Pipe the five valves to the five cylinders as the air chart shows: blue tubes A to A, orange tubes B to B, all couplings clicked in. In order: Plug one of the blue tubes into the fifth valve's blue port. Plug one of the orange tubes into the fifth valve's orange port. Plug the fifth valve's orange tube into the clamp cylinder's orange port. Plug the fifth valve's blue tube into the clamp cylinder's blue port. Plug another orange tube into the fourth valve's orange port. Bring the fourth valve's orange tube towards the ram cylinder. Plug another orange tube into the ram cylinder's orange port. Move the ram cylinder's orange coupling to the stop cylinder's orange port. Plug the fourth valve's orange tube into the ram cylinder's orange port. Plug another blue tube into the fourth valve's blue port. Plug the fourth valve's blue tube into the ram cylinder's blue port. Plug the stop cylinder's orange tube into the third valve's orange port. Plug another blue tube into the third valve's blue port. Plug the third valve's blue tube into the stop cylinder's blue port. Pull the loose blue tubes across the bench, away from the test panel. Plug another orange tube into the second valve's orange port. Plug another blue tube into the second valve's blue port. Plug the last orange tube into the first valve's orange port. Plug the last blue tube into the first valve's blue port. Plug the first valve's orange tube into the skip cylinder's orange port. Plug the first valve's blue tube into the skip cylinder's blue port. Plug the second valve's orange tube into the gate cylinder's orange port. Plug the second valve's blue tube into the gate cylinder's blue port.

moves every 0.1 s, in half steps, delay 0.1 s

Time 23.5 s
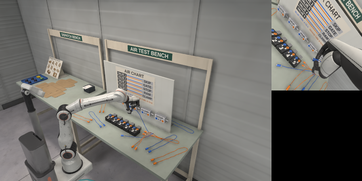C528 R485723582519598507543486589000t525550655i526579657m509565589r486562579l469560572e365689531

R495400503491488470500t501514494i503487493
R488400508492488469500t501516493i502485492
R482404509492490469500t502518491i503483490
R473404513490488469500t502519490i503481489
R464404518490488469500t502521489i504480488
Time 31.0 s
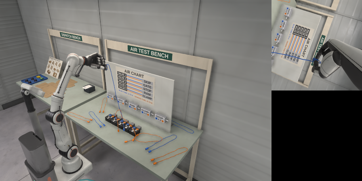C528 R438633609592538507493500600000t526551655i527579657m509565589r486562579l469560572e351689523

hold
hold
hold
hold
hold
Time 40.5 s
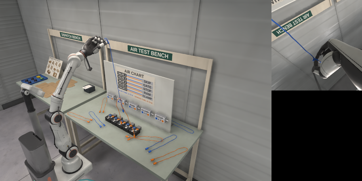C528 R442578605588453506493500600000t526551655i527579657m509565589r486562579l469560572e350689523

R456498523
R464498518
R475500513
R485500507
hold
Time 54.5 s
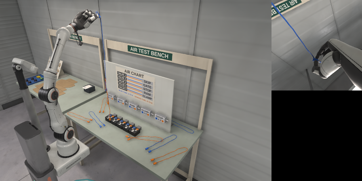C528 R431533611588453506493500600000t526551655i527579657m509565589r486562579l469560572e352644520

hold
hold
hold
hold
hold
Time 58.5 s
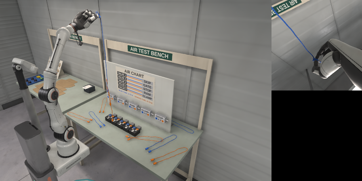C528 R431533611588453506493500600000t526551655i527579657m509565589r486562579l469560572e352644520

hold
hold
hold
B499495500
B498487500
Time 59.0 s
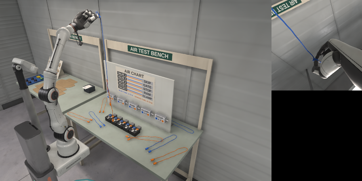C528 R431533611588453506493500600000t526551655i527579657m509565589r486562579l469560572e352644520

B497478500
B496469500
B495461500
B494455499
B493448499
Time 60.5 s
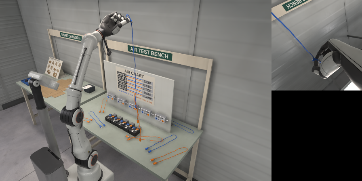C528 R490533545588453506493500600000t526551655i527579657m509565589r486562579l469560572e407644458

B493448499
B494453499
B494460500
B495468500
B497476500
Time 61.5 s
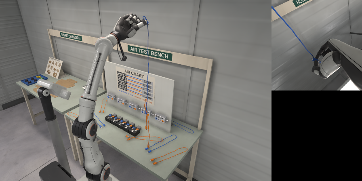C528 R510533522588452506493500600000t526551655i527579657m509565589r486562579l469560572e430644432

hold
hold
hold
hold
hold
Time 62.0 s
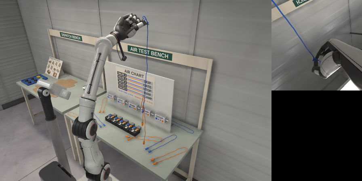C528 R510533522588453506493500600000t526551655i527579657m509565589r486562579l469560572e430644432

hold
hold
hold
hold
hold
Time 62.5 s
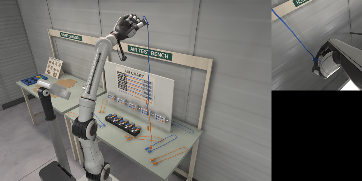C528 R510533522588453506493500600000t526551655i527579657m509565589r486562579l469560572e430644432

hold
hold
R497514507
R491532515501500502500
R484550527
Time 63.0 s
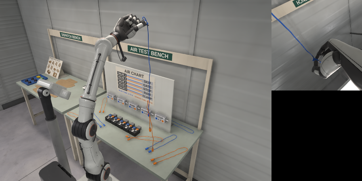C528 R510534522588453505494499600000t526551655i527579657m509565589r486562579l469560572e430644431

R478562533499500503500
R477578538
R476588540500500504500
R476592537502500506500
R476596532500500507500
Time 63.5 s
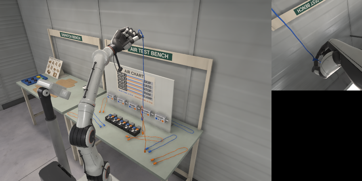C528 R504556533589455505493499600000t526551655i527579657m509565589r486562579l469560572e429646420

R477598527499500510500
R477596524500500512500
R471594526500500512500
R465590530500502512500
R456588535501502513500
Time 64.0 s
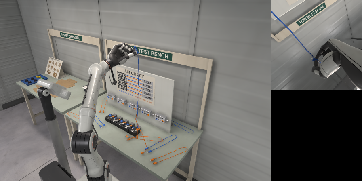C528 R496582540592462506493498600000t525551655i527579657m509565589r486562579l469560572e432648412

R452582540501502513500
R448578545500500512500
R447578546500500512500
R445578547500502512500
R447574546500502512500
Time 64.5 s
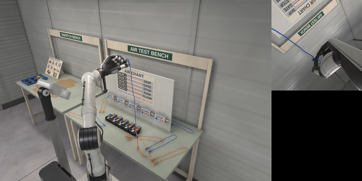C528 R482605552596472506493496600000t525551655i527579657m509565589r486562579l469560572e438647416

R448574548500502512500
R448574548500502512500
R444574550500500512500
R446572549501500509500
R448572548501502509500
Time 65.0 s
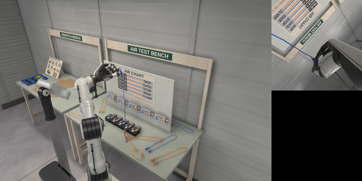C528 R467626566598482505494494600000t525551655i527579657m509565589r486562579l469560572e438644430

R448574548500500512500
R448574548500500512500
R448574548500500512500
R448572548501500509500t502520490i503481489
R449572547501500509500t502522488i503479487
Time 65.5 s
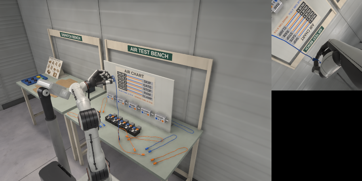C528 R452647580600491505495493600000t525551655i527579657m509565589r486562579l469560572e432644447

R448576548502498511500t502520490i503481489
R448576548500498512500t502522488i504479487
R452574548499498510500t502520490i503481489
R455574548502500511500t501519490i502482489r500500499
R458578549502500511500t502520490i503481489
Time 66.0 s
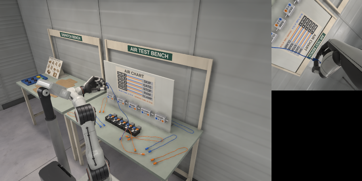C528 R438668593600501505496491600000t525551655i527579657m509565589r486562579l469560572e423647465

R458580549500498512500t502522488i504479487
R464580547501498513500
R473584546501498513500
R484588546501498513500
R494592542501496513500
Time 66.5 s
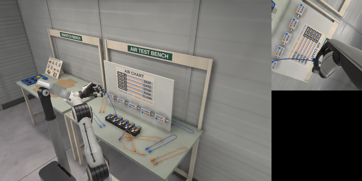C528 R428691607599512504497490599000t525551655i526579657m509565589r486561579l469560572e413655481

R510594534501496513500
R525592527501498513500
R542590521501498513500
R555588515503498512500
R564580504502498511500
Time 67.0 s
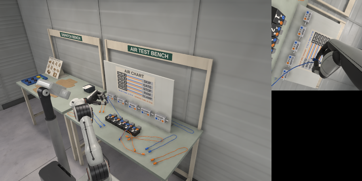C528 R432715616597522505498488599000t525551655i526579657m509565589r486561579l469560572e411662491

R571576499501498509500
R577572498501498509500
R581570496501498509500
R584564494501498509500
R587562491
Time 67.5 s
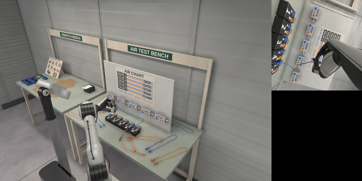C528 R453739617595530506498487599000t525551655i526579657m509565589r486561579l469560572e418663495

R589558490502500506500
R588556489502500506500
R590556488500498504500
R586554490500498504500
R576550489
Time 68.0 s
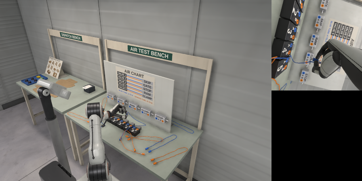C528 R477755615594535506499486599000t525551655i526579657m509565589r486561579l469560572e427665499

R563544490
R542536492501500502500
R527526494t501520489i504481488
R514516496t501521489i504480488
R505508497t501517492i504483491m500500499l500500499
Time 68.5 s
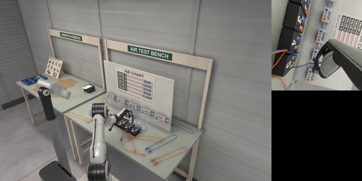C528 R490766614593536506499486599000t525551655i526579657m509565589r486561579l469560572e433668504

R501502497t500513494i502487493m500500498r499501498l500501499
Rt500510495i502490494m500500499r499501499l500500499
Rl501500500
Ri502489494m500500501r500500501
hold
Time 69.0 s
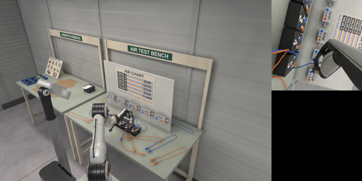C528 R490767614593536506499486599000t524551655i526579657m509565587r485562578l468560571e434669504

hold
R500496496
hold
hold
hold
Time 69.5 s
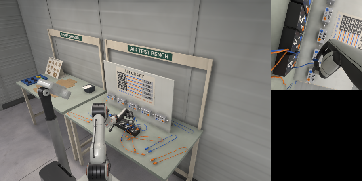C528 R490767613593536506499486599000t524551655i526579657m509565588r486562579l468560571e434669504

hold
R500512496499500498500
R500528496497500495500
R501546497496500493500t501512495m500499501l501500501
R501552497496500493500t501511495
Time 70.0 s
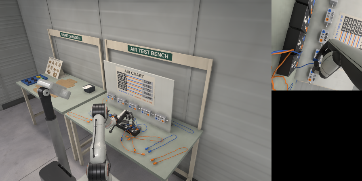C528 R490770613593535506499487599000t524551655i526579657m509565588r486562579l468560571e433671506

R501552494497500495500t501512495
R500540496498500497500t500511495
R500528496
R501518497t501511495
R501512497
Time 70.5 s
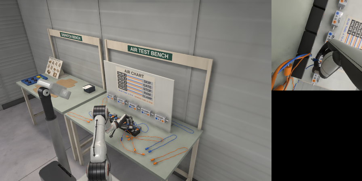C528 R490782613595531504499490599000t524551655i526579657m509564589r486562579l469560572e433679513

R501508497
R501506497
R501506497
R501508497
R500508496t501513494i502487493
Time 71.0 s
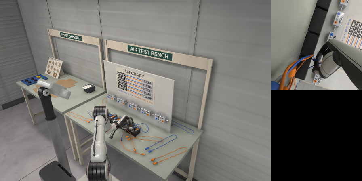C528 R490785613595531505499490599000t524551655i526579657m509564589r486562579l469560572e433681514

Rt502515493i503485492
Rt503517492i504483490
R502506496t503519491i504481489
Rt503521489i504480487
Rt504522489i505479487
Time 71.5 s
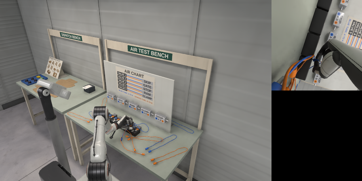C528 R490785613595532505499490599000t523551655i526579657m509564589r486562579l469560572e433681514

hold
R502506496501500502500
R502508496499500503500
R502512496499500506500
R502514496
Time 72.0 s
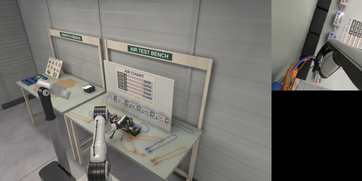C528 R490786613594533505499490599000t523552655i526579657m509564589r486562579l469560572e433681514

R503516493499500506500
R503518493
R503518493499500503500
R503518493
R503512493
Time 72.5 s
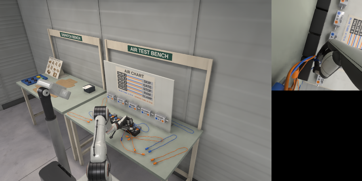C528 R490787613593536505499489599000t522552655i526579657m509564589r486562579l469560572e434681514

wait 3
R503508493t502511495i502489494
R501504494t500501500i500499500l500500501
R501502497t500499500i500501500l500500501
R501500497t500498500i500501500l501500500
Rt501498500i500502500l501500500
Rt501497500i500502500
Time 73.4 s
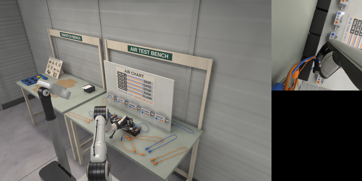C528 R490787613593537505499490599001t521550655i526581658m509564589r486562579l468560573e433681514

R495498496t502491500i499510499m500499506r500497504l501497503
R488496496t501491500i498512499m500499508r500498504l500498504
R476496496t502495500i499509499m500499508r500497509l501497508
R467496497t501499500i500502500m500500509r500499505l501499504
R460488497m500500508l501500502
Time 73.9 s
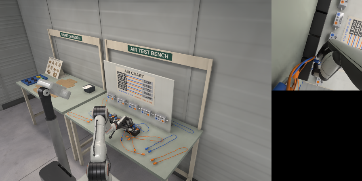C528 R488787613593536505499490599015t523541655i524593657m509562596r486559584l469557577e432680514

R460474497m500500506r500500503l501500502
R470460498i500499500
R479454497
R489458498m500500501r500500503l500500502
R493468497l500500503
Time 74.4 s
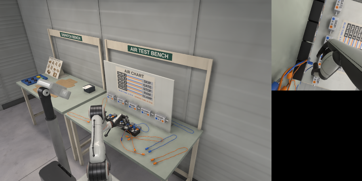C528 R479780613593536505499490599014t524542655i525592657m509562605r486558590l470556581e428676510

R499482498
Rr500499502l501499502
hold
hold
R497480495503502501500
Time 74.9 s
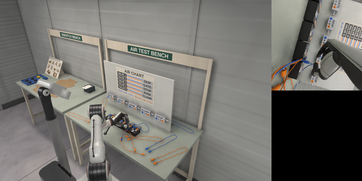C528 R478776613593537505499490599014t524542655i525592657m509562605r486558594l470555585e427674508

R492462491507506500500
R493452485513512499500
R500452481518518498500
R504452476521522499500
R504456473522524498500
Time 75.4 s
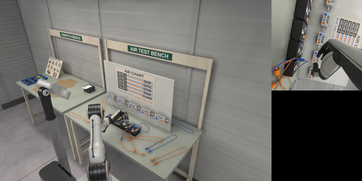C528 R477767610593536500507481598013t524542655i525592657m509562605r486557594l470555585e426671506

R506458472525526498500
R509462473525528498500
R508466471524528496500
R508468471526528495500
R509470470526526495500
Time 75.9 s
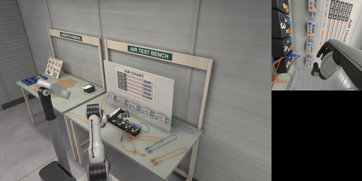C528 R478757603592537487528460587013t524542655i525592657m509562605r486557594l470555585e424671505

R511474469525526498500
R510476467525528498500
R511478469524528496500
R511480469524528496500
R511480469524526496500
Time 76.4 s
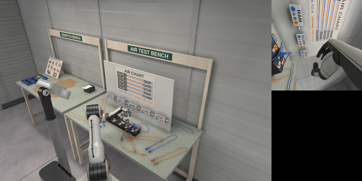C528 R481750594588541475547440565013t524542655i525592657m509562605r486557594l470555585e423673507

R512482466524526496500
R512484466525528498500
R512486466527528497500
R512488466525528498500
R513490465524528496500
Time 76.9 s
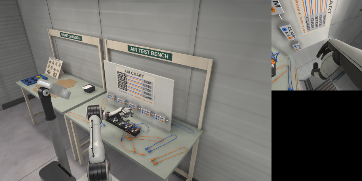C528 R483747585581547465558427536013t524542655i525592657m509562605r486557594l470555585e424676509

R513490465524528496500
R512494464525528498500
R512494464525526498500
R513496465525526498500
R513498465523526499500
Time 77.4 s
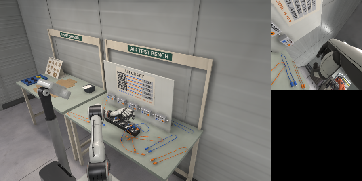C528 R485745576572556459562422503013t524542655i525592657m509562605r486557594l470555585e426677511

R513500465523528499500
R512502464525528498500
R513504465525526498500
R512504464525526498500
R512506464523528499500
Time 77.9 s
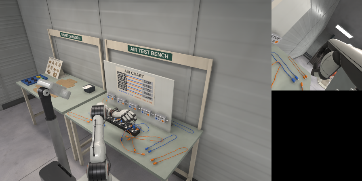C528 R488747567563565457558424470013t524542655i525592657m509562605r486557594l470555585e430677511

R512510464523526499500
R512512464525526498500
R513514465525526498500
R512516466524526501500
R512518466524526501500
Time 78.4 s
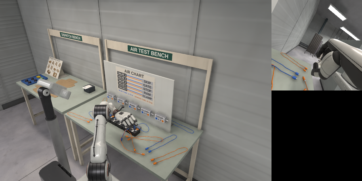C528 R490750559554574460546435440013t524542655i525592657m509562605r486557594l470555585e435676510

R511522465526526500500
R510524467526526500500
R510526467526526500500
R511528469524526501500
R510532467526526500500
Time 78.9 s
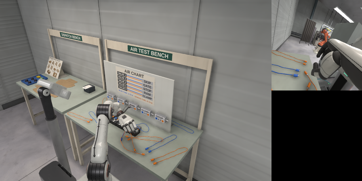C528 R493758551546583467527451417013t524542655i525592657m509562605r486557594l470555585e441673507

R509534470526524500500
R508536471524524501500
R508540471525524503500
R509546470527526502500
R508550471526524500500
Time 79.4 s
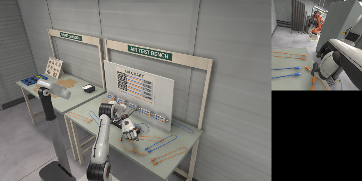C528 R495769544540589477505473404013t524542655i525592657m509562605r486557594l470555585e446669503

R509558473526524500500
R507562474525522503500
R506564477523520502500
R504562481518516503500
R501550487511508502500
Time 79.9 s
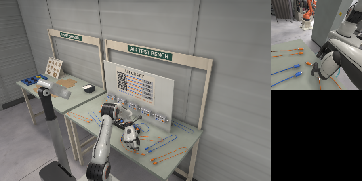C528 R497786538538592489483495402013t524542655i525592657m509562605r486557594l470555585e451668501

R503534493507504503500
R501522494
R500510496
R499502498
hold
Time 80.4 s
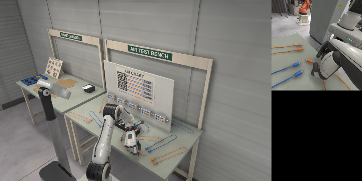C528 R498796537537593492478500402013t524542655i525592657m509562605r486557594l470555585e453670502

R501498497
hold
R502498496
R514500496500498500500
R527504494
R533512493
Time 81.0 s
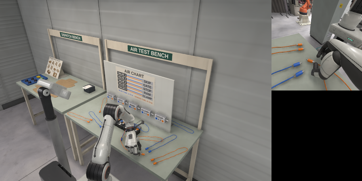C528 R499796537536593492479500402013t524542655i525592657m509562605r486557594l470555585e454670502

R529518493502498499500
R518522495
R509522496
R505518497
R501514497
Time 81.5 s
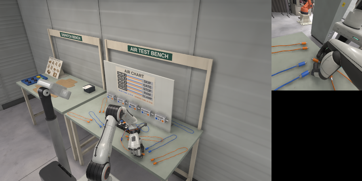C528 R505802536537593493480501402013t524542655i525592657m509562605r486557594l470555585e457673504

hold
R501502497
R501502497
hold
hold
Rt500504500i500495500
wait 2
